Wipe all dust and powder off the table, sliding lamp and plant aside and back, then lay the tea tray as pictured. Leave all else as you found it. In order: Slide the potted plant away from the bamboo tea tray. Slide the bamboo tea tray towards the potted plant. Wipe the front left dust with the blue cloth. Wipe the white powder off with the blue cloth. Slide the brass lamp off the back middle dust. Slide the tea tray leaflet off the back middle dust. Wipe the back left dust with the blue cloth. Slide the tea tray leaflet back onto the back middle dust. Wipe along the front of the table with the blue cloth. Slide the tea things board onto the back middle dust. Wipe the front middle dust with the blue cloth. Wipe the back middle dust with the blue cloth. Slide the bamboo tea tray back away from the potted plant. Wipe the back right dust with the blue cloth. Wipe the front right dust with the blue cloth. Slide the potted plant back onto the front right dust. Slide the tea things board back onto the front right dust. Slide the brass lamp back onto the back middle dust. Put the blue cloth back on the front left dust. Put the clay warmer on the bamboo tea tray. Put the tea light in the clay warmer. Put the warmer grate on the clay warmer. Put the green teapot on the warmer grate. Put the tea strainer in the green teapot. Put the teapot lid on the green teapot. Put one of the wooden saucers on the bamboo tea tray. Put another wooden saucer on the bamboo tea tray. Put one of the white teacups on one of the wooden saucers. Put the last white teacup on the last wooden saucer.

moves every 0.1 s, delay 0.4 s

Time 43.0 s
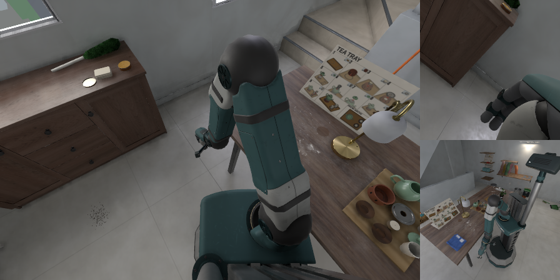C560 R491690355500600500453500588029t516524624i521569626m504569625e516551316 E500560

R501499500 B514500408
B514500409
R501500500 B514500411
B513500413
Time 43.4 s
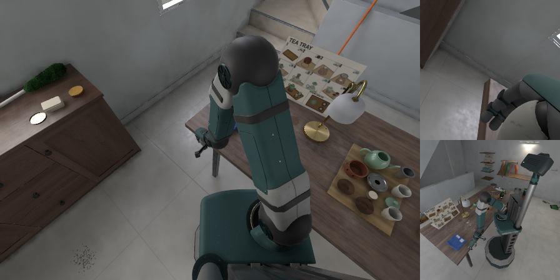C560 R491690355500600500453500588029t516524624i521569626m504569625e514551314 E500560

B512500416
B512500421
B512500427
R500500500 B511500432
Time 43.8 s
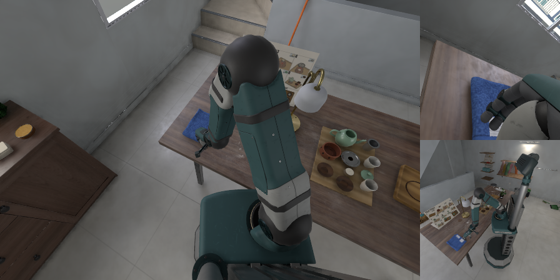C560 R491690355500600500453500588029t516524624i521569626m504569625e516551315 E500560

B510500437
B509500444
R500500500 B508500452
B507500459
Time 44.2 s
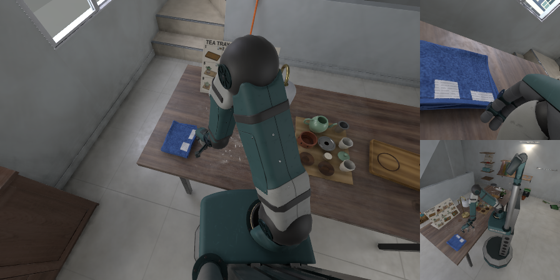C560 R491690355500600500453500588029t516524624i521569626m504569625e516551315 E500560

B506500467
B504501474
R500500500 B503501483
R499499499 B502501492
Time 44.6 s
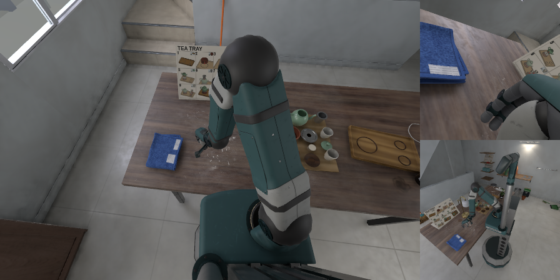C560 R491690355500600500453500588029t516524624i521569626m504569625e516551316 E500560

hold
hold
hold
R496500499500499500500t499488500i500512500m500512500 B500500500
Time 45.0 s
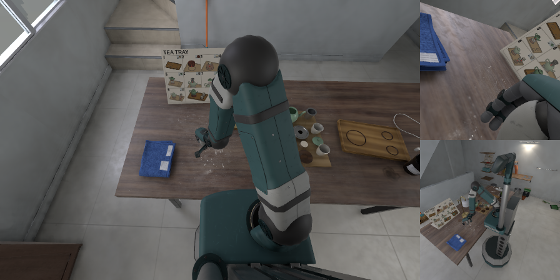C560 R490690355500600500453500588029t516524624i521569626m504569625e515551316 E500560

R492500498500498500500t499476500i500524500m500523500
R488500498500497500500t500467499i500533499m500532500
R485500497500496500500t500474498i500525498m500526500
R482501496500495500500
R479501495501495500500
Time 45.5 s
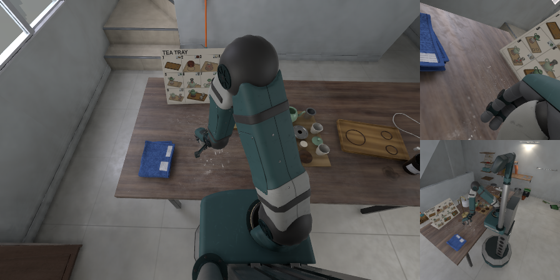C560 R490689355500600500453500588034t515522624i521572626m504572625e515551315 E500560

R477500495501495501500
R476500495500494501500
R476500495500494500500
R476501495500494500500
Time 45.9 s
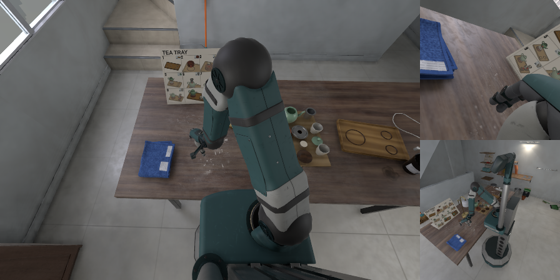C560 R483690354500600500447500585096t515489623i521606624m504606626e511551314 E500560

R476501495500495501500
R476500495500495501500
R476500494500495501500
R476500494501495501500
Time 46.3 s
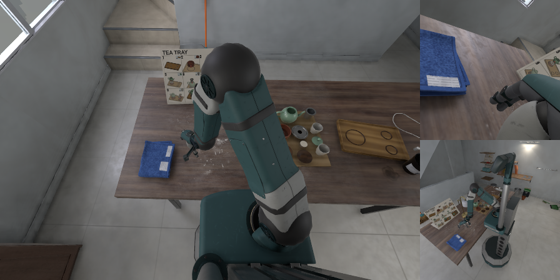C560 R473690352500600501440499580096t515488623i521606624m504606625e507553312 E500560

R476501494501495501500
R476500495500495500500
R476500495500495500500
R477501495500495501500
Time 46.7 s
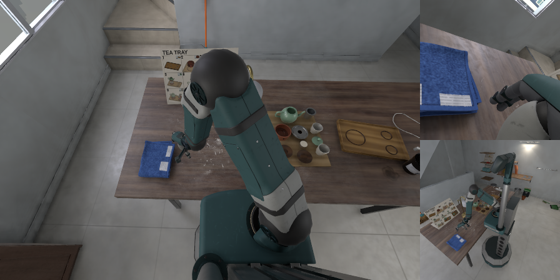C560 R463690350499600501434499575096t515488623i521606624m504606625e502554310 E500560

R476501494500496501500
R477500494500496501500
R476500494500495500500
R477501495500496500500
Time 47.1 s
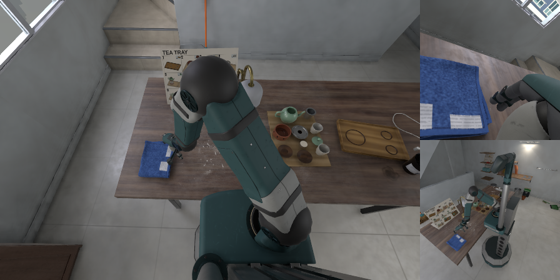C560 R453690348499600502429498570096t515488623i521606624m504606625e498556308 E500560

R478500495500496501500
R480500496501497501500
R484500496501497501500
R487500497500498500500
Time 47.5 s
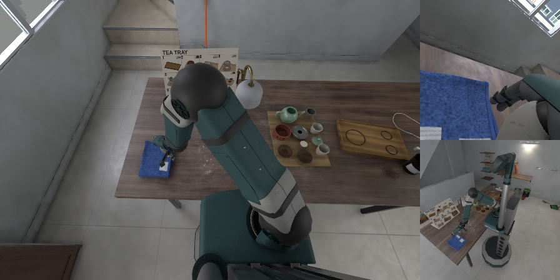C560 R443691346498600502425498566096t515488623i521606624m504606625e494558307 E500560

R491500497500499500500
R494500498500499500500
R497500499
hold
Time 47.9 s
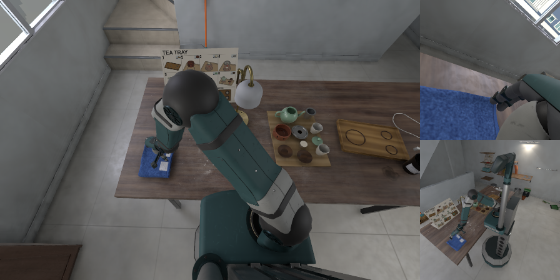C560 R436691345497600502422497562096t515488623i521606624m504606625e491559305 E500560

hold
R498511499499500499500
R496522498498499497500
R495528498497499496500
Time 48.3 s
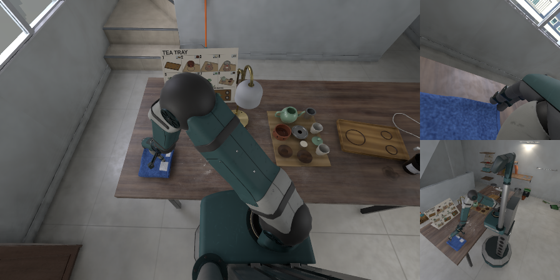C560 R434691344498600502421497561096t515488623i521606624m504606625e490560305 E500560

R495527498498499497500
R497521499
R499514499499500499500
R500510500
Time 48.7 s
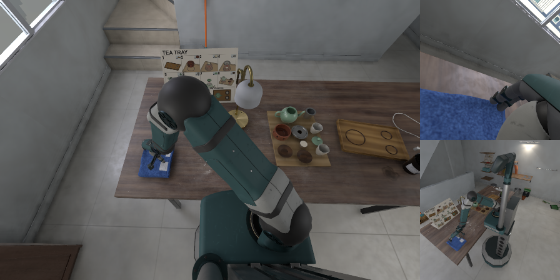C560 R433697344501600500420501560096t515488623i521606624m504606625e487566307 E500560

R500509500500500500500
R500507500
R501506499
R501505499t501500500
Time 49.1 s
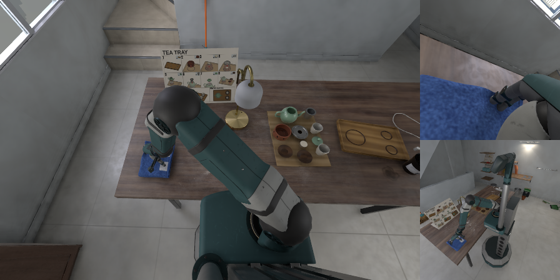C560 R431705343503600498420504560096t515488623i521606624m504607625e483571309 E500560

hold
hold
Rt501501500m499500500
hold
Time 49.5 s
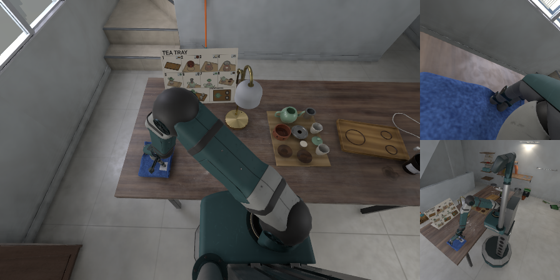C560 R431706344502600499420502560096t515487623i521606624m504606625e483572309 E500560

hold
Rm500501501
hold
Rt500502500
hold
Rt501503500
Rt501504501
Rt501504501
hold
Ri499500500
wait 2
Ri500499500
hold
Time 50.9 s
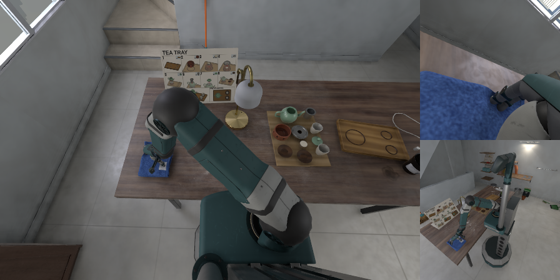C560 R431706344501600499420502560096t516492623i521606624m504607625e483572309 E500560

Rt500502501
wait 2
R508504486499499498500t500501500
R517503472499497498500
R526503460499496498500t500500499i500498501m500498501
R531503453498496499500m500496501
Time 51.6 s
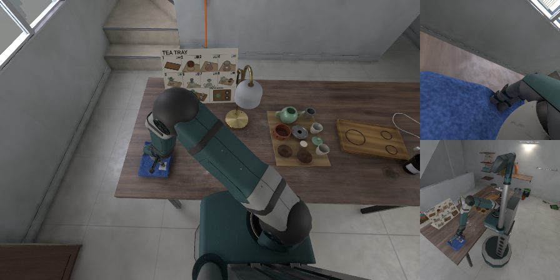C560 R431706344501600499420502560096t516492623i521606624m504606625e483572309 E500560

R534503453498496499500t500499500i501496501m501495501
R534503458499496498500t500499500m501494501
R526503475499499498500
R514503492i500497501m500495501
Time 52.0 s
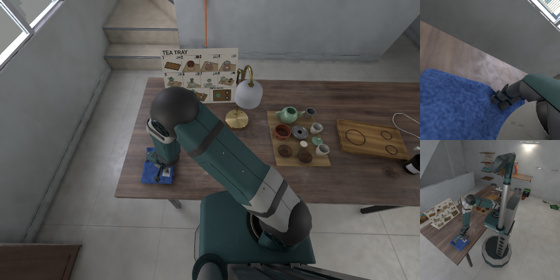C560 R440706330501600499417502556096t516494623i521608623m503610625e483567305 E500560

R493503502498500498500i500495501m500495501
R472503504499498498500i500494502
R455503504499495499500i500494502
R446504503499494499500i500495501
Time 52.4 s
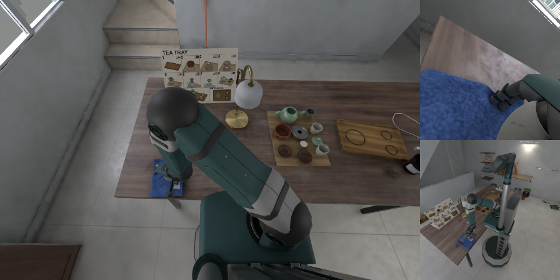C560 R450706319502600499416502554096t515493623i522606624m505608625e483565302 E500560

R442504502499494499500i500496501m500503500
R442504502499495499500t501501500m500505500
R443504500499495499500i500498501m500506500
R449504498500495501500m501507500
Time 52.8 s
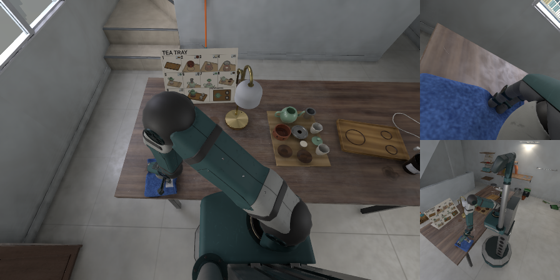C560 R434706322502600499413502549093t515491623i521598626m504601626e480568300 E500560

R469503490502496506500m501507499
R493501484504497510500m501507499
R521500487504500508500i501498500m500506499
R543501493502502504500
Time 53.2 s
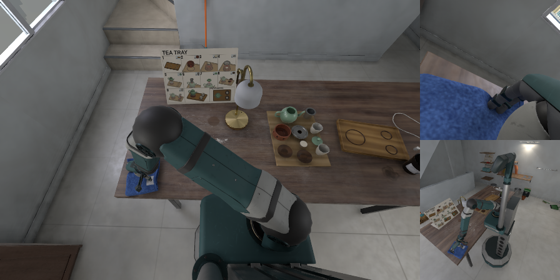C560 R412706323501600500410501543092t516492623i520597626m504602626e474574297 E500560

R554502498500505501500i501500500m500499500
R558503500500506500500i500505499m500497500
R559503500500506500500i500509498
R557503501500506500500i500508498
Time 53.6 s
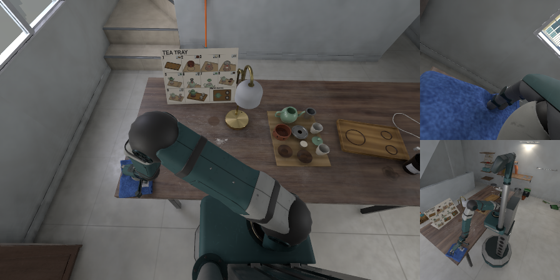C560 R417705319491599505410490542093t516494623i521596627m505610625e475572296 E500560

R545503502500506500500t499498500
R527503501
R499503500501499500500t498498500i500501500
R473503500501496500500
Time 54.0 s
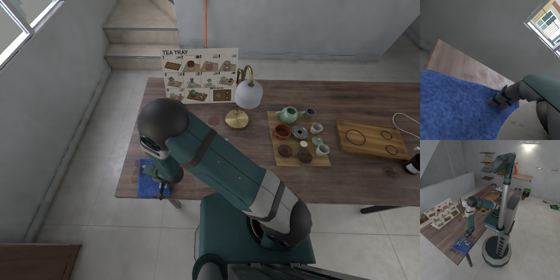C560 R441705319491599505414490550095t517495623i521604625m505607625e480568301 E500560

R455502499500494500500t499500500
R449502499500494500500m500499500
R460504502499496498500
R475505503497498494500t502503501
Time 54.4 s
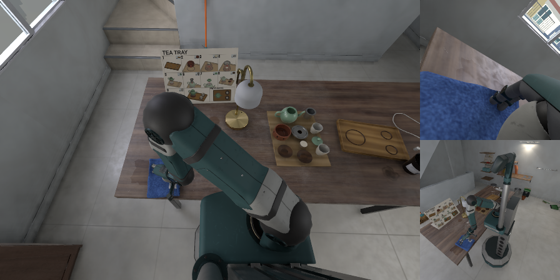C560 R442706319492600505414490550096t514490622i522606624m505607625e480568301 E500560

R483504498496498493500
R482502489497497494500t503503501
R473502477498494496500i500501500m500500501
R464503467499491498500m500500501
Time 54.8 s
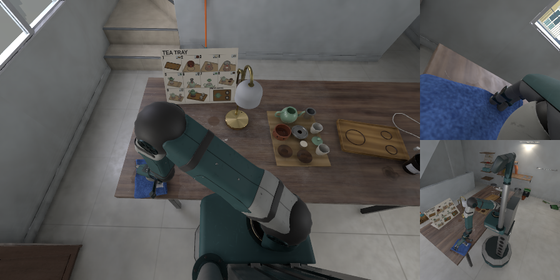C560 R426706320497600502411497545096t514490622i521605624m504606625e477570298 E500560

R463503467500491499500
R469503473500493499500
R486503487t501501500m501500501
R504503499499501499500
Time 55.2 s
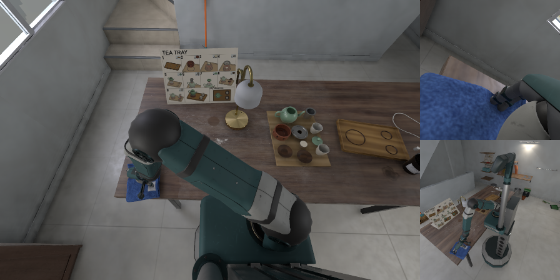C560 R415706312502600499407502538096t516491623i521606624m503606625e474571292 E500560

R527503501499503499500i501499500
R545504498499503498500
R556504496499503498500
R557503496499504498500i500497501m499496501
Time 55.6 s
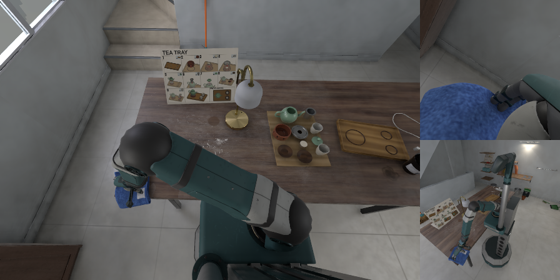C560 R409706307502600500406502533096t517492623i521607624m505608625e472573289 E500560

R547503497499504498500t499500500m499495501
R530503498
R500503500500500498500i500497501m499494501
R474503502499498498500t499500500i500497501
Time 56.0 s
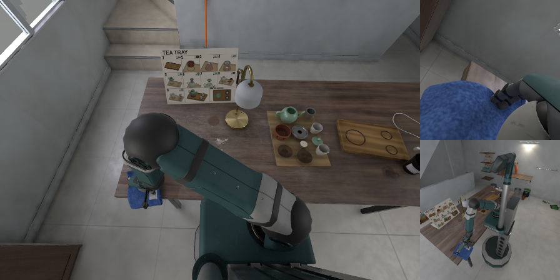C560 R426706306502600499407502537096t517493623i521608623m505610625e475569291 E500560

R455503503499497498500i501498501
R448504502500496499500i501498500
R453504502m500501500
R467504501500498500500i500498500m501502500
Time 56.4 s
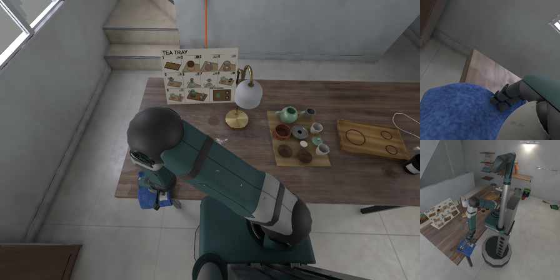C560 R430706306502600499408502538096t516492623i521604624m504603626e476567292 E500560

R494504500501500503500i500498501m501504500
R522503499502501506500i500496502m501505500
R544502499502503507500i500495502m500504500
R556500499502505506500i500494501m499502500
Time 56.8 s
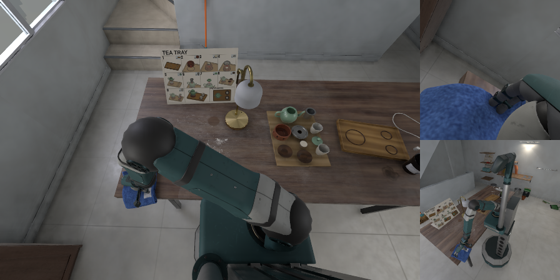C560 R413706308501600499406502534095t516491623i521601625m504601626e473571290 E500560

R560501500501505504500
R557502501501505502500i500498500m499500500
R547502501501505500500i500504499m500499500
R535503501500504500500i500508499
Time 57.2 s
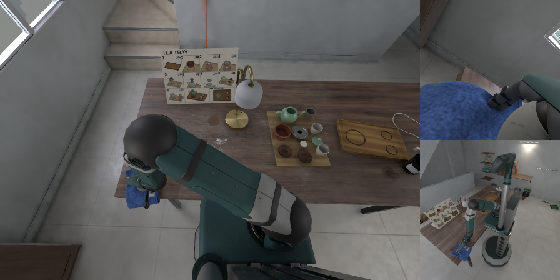C560 R427705308492600503408491538093t516494623i521598626m505607625e475569292 E500560

R520503501t499498499i500509498
Rt498498499
hold
hold
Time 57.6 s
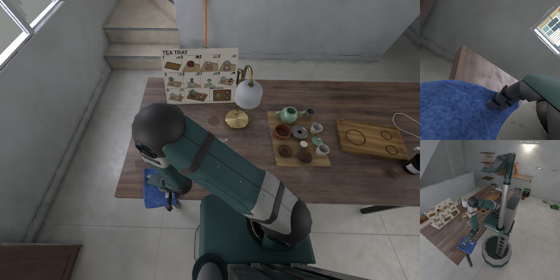C560 R445705308491599504411490544094t517495623i521600625m504607625e478568296 E500560

hold
hold
hold
hold
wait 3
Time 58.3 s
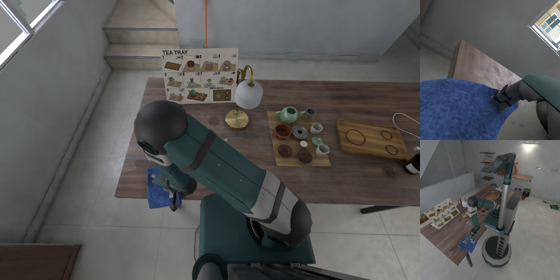C560 R447705308491600504411490545096t516494623i521606624m504607625e478568297 E500560

Rt497498500
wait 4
R487502501501498501500
R472503503501497501500
R456502502500496501500
R446502500500495501500t501502500
R442502499501494501500
R443501499501495501500t503502500
R455502499500496500500
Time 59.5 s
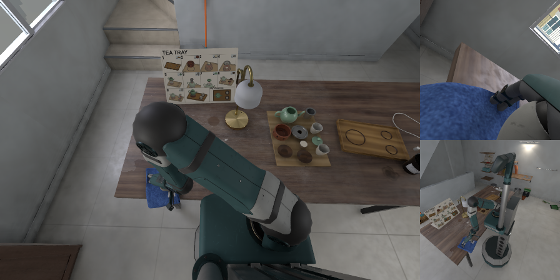C560 R440706309491600504410490543096t513490622i521606624m504607625e477568295 E500560

R472503498499498499500t503502501
R500504498498500497500t503502501
R526505499498502495500
R545504498497503494500t503501500m500499500
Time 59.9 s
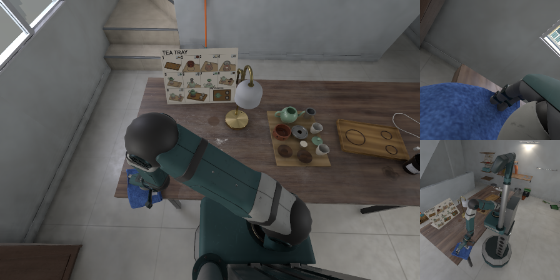C560 R417706309492600503407491536096t513490622i521606624m504607625e473572291 E500560

R555502498497504494500
R559503497498505496500t501499500i500498501m500497501
R557503498500505499500t500499500m500496501
R544502504502505504500i500497501m499495501
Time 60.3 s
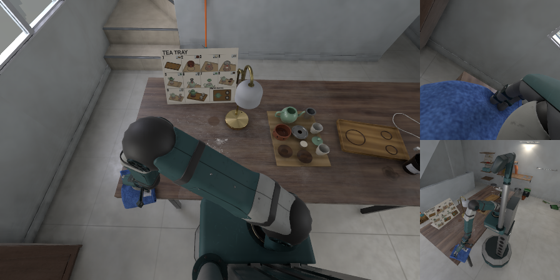C560 R420706308498600501407498536096t516493623i521607624m504608625e475569291 E500560

R527501512504506508500t499500500i500496501m499494501
R503501525504506507500m499495501
R482501536503506504500t498500500
R469501544502505502500t497502500i500501500
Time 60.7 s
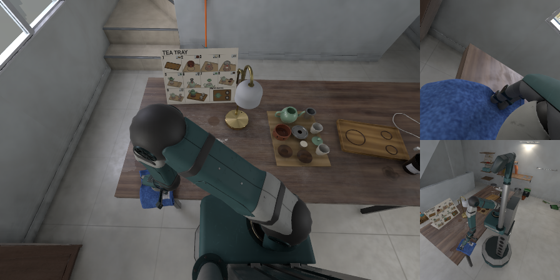C560 R442706307500600500410500543096t518493623i521607624m505609625e479566295 E500560

R467501546501505501500t496503500i500502500m500501500
R478502543501506501500
R495502536501506501500m500502500
R521501523501507501500m500502500
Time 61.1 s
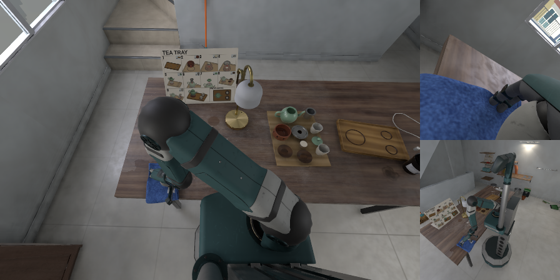C560 R442706316492600504413491549096t518490622i521604625m504603626e479568300 E500560

R542502512501507501500t497502501
R554502505501508501500t497500500m500501499
R559502503501509501500
R560502503501510500500
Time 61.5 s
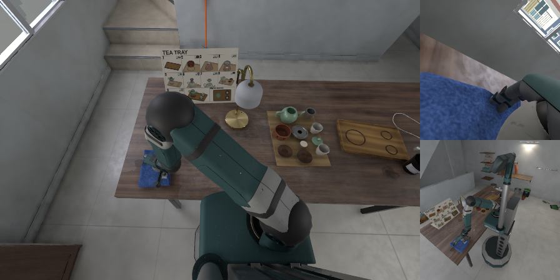C560 R435705334492600505418491557096t517492622i521605624m504605626e483570307 E500560

R560503503501511500500
R560503503501512500500
R560502503501513500500
R560503504500514500500
